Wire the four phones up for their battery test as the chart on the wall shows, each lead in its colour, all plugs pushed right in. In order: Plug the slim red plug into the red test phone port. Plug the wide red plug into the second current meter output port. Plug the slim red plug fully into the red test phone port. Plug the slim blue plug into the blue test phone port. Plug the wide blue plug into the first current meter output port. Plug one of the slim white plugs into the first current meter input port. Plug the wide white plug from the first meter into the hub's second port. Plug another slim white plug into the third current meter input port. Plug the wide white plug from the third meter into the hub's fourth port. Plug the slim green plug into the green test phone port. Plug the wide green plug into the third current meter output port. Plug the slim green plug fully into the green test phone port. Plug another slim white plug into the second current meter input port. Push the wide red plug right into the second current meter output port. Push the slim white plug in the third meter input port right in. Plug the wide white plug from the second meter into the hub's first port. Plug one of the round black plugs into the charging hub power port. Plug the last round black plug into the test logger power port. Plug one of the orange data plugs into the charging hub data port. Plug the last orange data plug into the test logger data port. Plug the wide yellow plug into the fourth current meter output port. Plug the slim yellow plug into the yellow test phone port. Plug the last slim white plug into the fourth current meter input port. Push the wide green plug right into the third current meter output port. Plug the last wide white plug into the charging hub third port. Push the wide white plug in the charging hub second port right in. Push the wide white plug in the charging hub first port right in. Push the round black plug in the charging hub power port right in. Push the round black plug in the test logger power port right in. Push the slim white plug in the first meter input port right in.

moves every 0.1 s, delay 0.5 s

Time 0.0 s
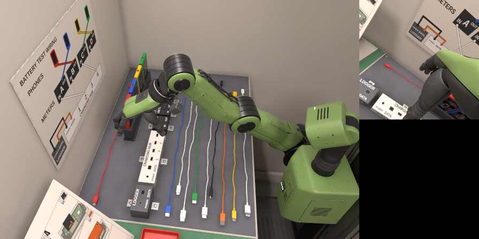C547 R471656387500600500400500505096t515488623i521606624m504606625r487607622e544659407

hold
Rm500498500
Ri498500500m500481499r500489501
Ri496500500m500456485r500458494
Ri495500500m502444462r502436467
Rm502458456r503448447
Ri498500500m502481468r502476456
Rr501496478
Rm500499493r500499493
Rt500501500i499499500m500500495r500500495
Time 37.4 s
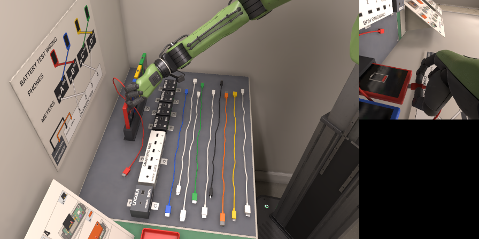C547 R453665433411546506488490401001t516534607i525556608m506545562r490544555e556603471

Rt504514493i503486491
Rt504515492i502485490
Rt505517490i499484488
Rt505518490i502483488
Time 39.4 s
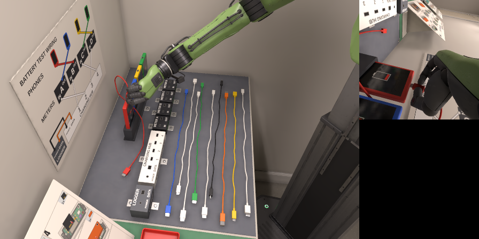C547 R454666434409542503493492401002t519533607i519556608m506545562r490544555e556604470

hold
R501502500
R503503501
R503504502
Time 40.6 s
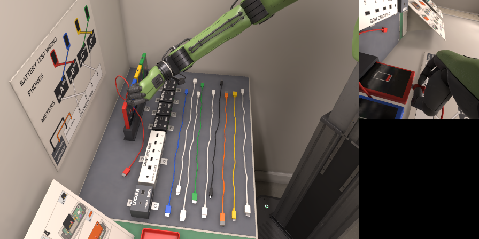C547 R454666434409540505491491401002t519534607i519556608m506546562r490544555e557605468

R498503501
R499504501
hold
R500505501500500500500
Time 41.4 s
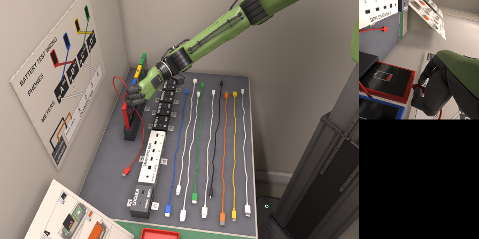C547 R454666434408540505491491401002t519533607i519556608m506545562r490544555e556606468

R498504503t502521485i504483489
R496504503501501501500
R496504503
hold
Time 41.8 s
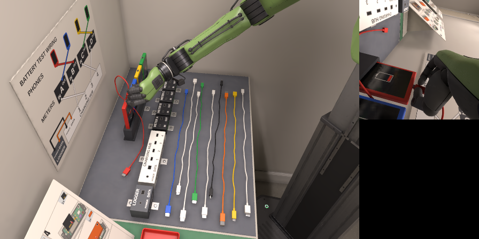C547 R454667434408540504492491401002t519533607i519556607m506545562r490544555e557606468

R499504504
R501504504500500499500
R501504504
R499504504
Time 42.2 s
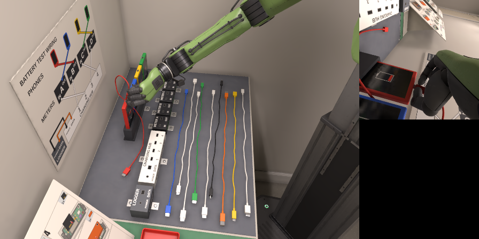C547 R454667434408539505491492401002t519533607i519556607m506545562r490544555e557607468

hold
hold
hold
hold
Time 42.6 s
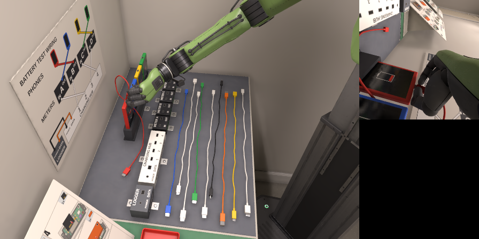C547 R454668434408539504492491401002t519534607i519557608m506546562r490544555e557607468

hold
hold
hold
hold
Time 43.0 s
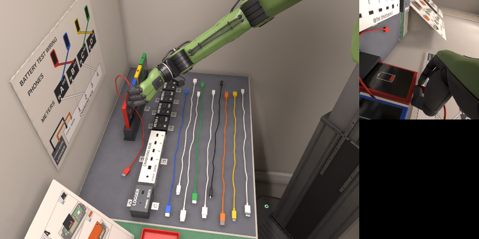C547 R454668434408539505491491401001t519534607i519557607m506545562r490544555e557607467

R499501501500500500500
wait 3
R499501500500500500500
hold
hold
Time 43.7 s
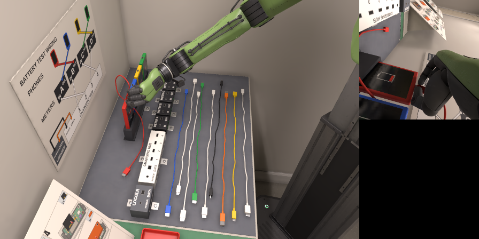C547 R454668434408539504491491401001t519535607i519556608m506545562r490544555e557607467

hold
hold
Rt500511494i502490495
Rt500500499i500499500
Rt500498500i500501500
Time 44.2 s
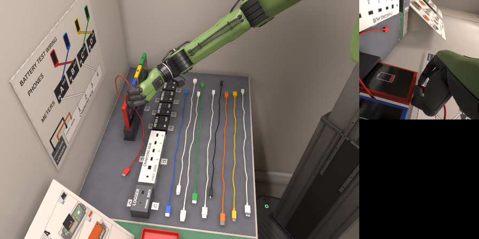C547 R454668434408539504492491401001t519535607i519557608m506545562r490544555e557607467

Rt500497500i499503500
Rt500496500i499504500
Rt500496500i499504500
hold
Rt501497501
Ri500501500
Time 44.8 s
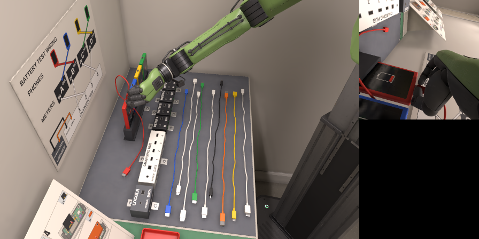C547 R454668434408539504492491401002t519534607i518557608m506545562r490544555e557607467

hold
R500500501t500499500
R500502503
R500499504
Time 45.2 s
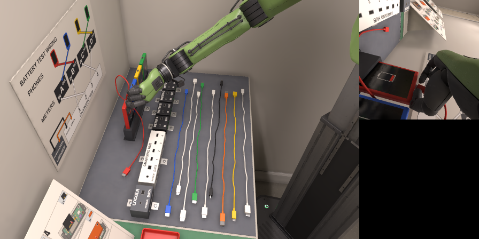C547 R454668434408539504492491401009t519529606i518562608m506545562r490544555e557607467

R499492502500498499500t500499501
R497486500
R494485499500499499500t500501501m500499504r500498504
R494488499500499499500t499502500m500499506r500499505
R497494499r500499505
Rt499502499m500500506r500499506
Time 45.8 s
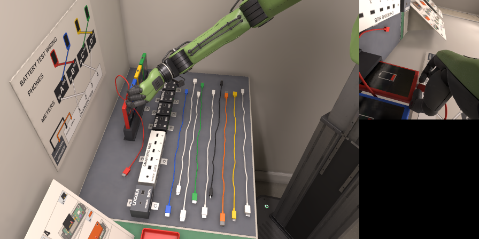C547 R454668435408539504492491401010t519529606i518562608m506545562r490544555e557607468

Rm500500506
R500500500t499501500m500499505r500499504
Rt499504500i500496500m500499504r500499503
Rt499505500i500495500
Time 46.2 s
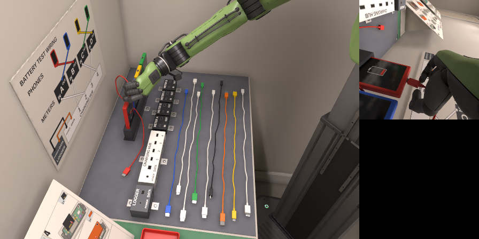C547 R452663434409540502494491401009t519529607i518562608m506545565r490542558e555602471

Ri501495500m500500501
Ri501495500
Ri500495500
Rt500501500i500495500
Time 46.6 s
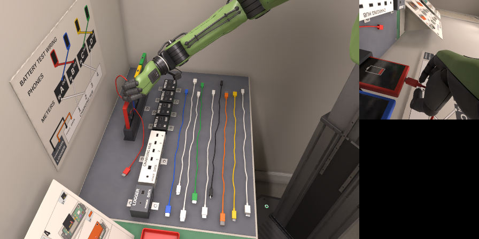C547 R452662434409540502494491401007t518531606i518562608m506544573r490541564e555602471

Rt500502500i500495499
Rt500503500
Rt500503500
Rt500504500i500499500
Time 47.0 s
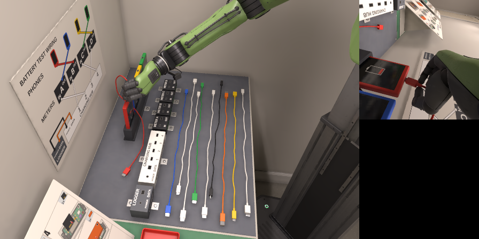C547 R452662434409540502494491401000t517536606i519557608m506543574r490540566e555602471

Rt500505500
Rt501502498i501497498
Rt502507495i502493495m500500497r500500497
Rt502511492i502488492
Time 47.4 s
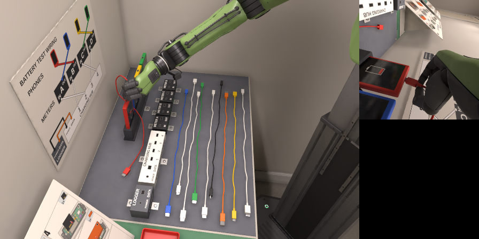C547 R452662435409540502494491401000t517537607i519552608m506543574r490540566e555602471

R500500498t502512493m500500497r500500497
R501501497i500490493m500500497r500500497
R501502499m500500497r500500497
R501503501500500500500m500500497r500500497
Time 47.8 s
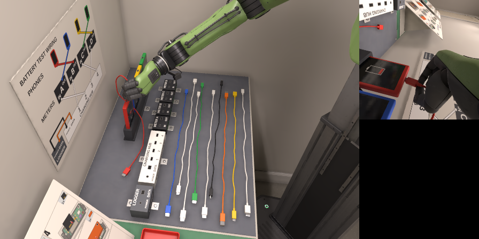C547 R452662435409540502494491401000t517540607i519552608m506543574r490540566e555602471

R501504503m500500497r500501497
R500504503501501501500t502508496i501493496m500500497
R500503501t502505498i501495498m500500497r500501497
R500503500t502506497i501494497m500500497
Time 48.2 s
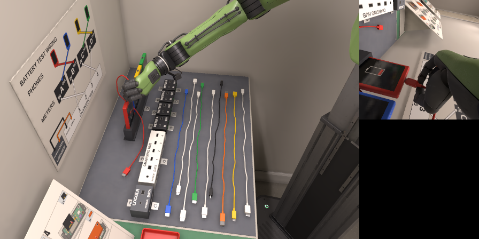C547 R452662434409540502494491401000t517541606i520550607m506543571r490540563e555603471

Rt502508495i501492495r500501498
Rt502509494i500491494m500501498
Rt502511494i500490494r500501499
Rt503512493i502489493m500501499r500501499
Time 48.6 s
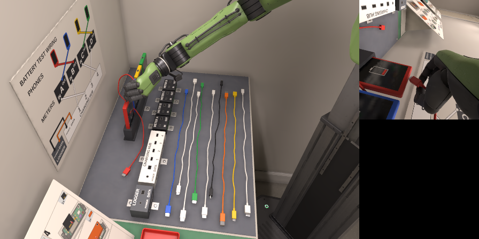C547 R452664435408540503493491401000t516541606i520550607m507543567r490541559e555603470

Rt503513493i502489492
hold
Rt503510494i502492494m500500501r500500501
R501500501t502500499i500502498m500499506r500499505
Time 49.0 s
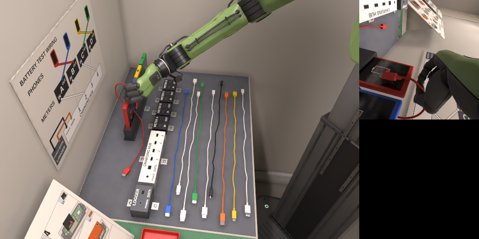C547 R452665435408539504493492401000t516540606i520550607m507544564r490542557e555604470

R501499501t501492500i498512500m500499510r500497509
R502498500500499499500t501489501i498514501m500499506r500498508
R506497500500498499500r500499506
R510497500501496498500t500495500m500500502
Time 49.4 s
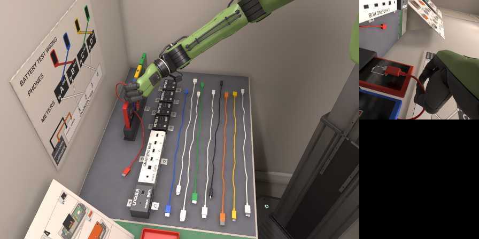C547 R452665435408539503493492401000t516540606i520550608m507545563r490543556e555604470

R513495500501494497500i500501500m500500503
R515493500501493496500
R511494499500495497500
hold
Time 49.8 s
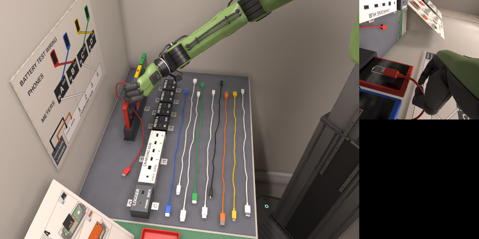C547 R452664435408540503493492401001t518535606i518559607m507543571r490541564e555603470

hold
R500500500
R500500500500500500500
hold
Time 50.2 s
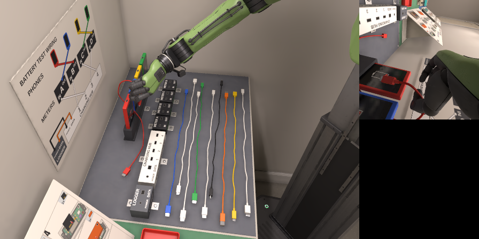C547 R458663435410544496501493400009t518530606i518564608m507543573r490541566e556598475

hold
hold
hold
Rt500499501
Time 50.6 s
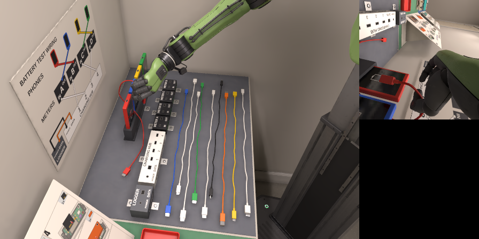C547 R459662435411545495502493400009t518530606i518564608m507543574r490541566e556597476

R500499497499501499500t500505501i501495500
R500498493497502497500t500505500
R499496487495504494500i501495500
R499495481492506492500i500494500
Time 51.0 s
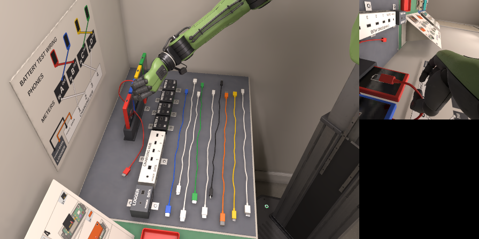C547 R459662435411545495502493400009t518530606i518564608m507543574r490541566e556597476

R498495479491507492500t500501500i500495500
R498496479490508492500t500501500i500494500
R498496481490509492500t500502500i501494499
R497497482490509492500t500503500i501495499
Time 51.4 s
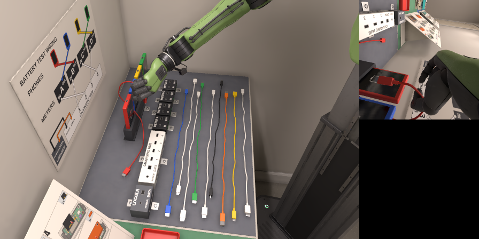C547 R459662434412546495501491400004t518533607i518561608m507543574r490541566e556597476

R497498483490509493500t500504500i501495499
R497499484491509493500i501496499
R496499485491510493500t500505500i500497499
R495499486490510493500t500505499
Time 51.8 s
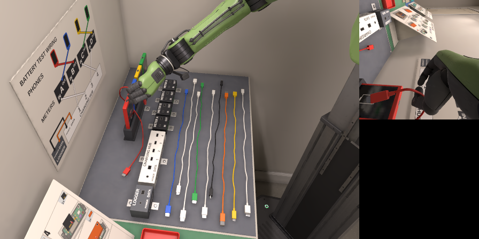C547 R458660425417556497489479403000t518535607i519555608m507543574r490541566e556599475

R496500487490509493500t500506499
R496500487490509493500t500506499
R495500487490510493500t500506499
R494500488491510494500t501507498
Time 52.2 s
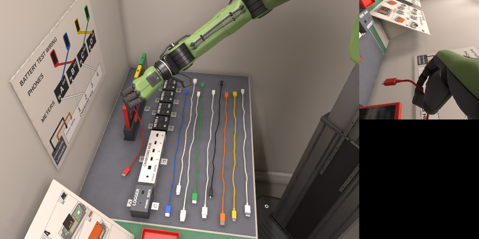C547 R457660418424565499473467410000t518538607i520550608m507543574r490541566e556603471

R494501489491510494500t501503498i501498498
R494501489491510493500t501504497i501496497m500500498r500500498
R494501490491510493500m500500497r500500497
R493502491491510493500m500500497
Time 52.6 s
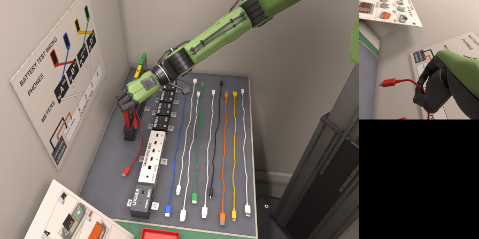C547 R455660413431572500456458420000t517540608i519550609m507543574r490541566e557608467

R493502491491510493500m500500497r500500497
R492503491491510493500r500500497
R492503492491510493500m500500498
R492503493492511493500
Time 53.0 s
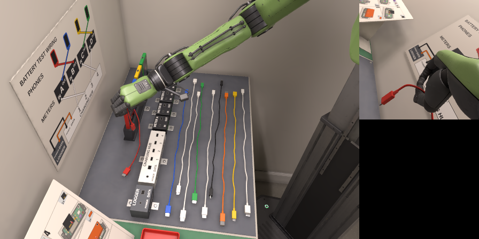C547 R453661408438579499441453434000t517541608i519551609m507543573r490541566e556612461

R491503493492511493500
R491504494492511493500r500501500
R491504495492511493500
R490503495493511493500
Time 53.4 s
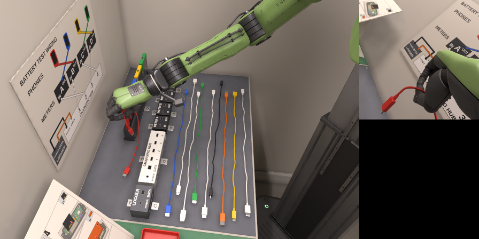C547 R450662404447584497427452451000t517541608i519551608m507543570r490541562e555616455

R491503497494510494500
R494503498496507495500
R496501499498504497500
hold
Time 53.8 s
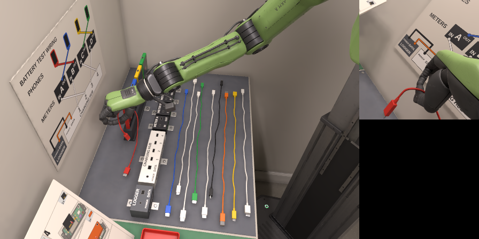C547 R447664401455589494416456469000t517541608i519551608m507543569r490541561e552619448

hold
R500500500500500500500
hold
hold
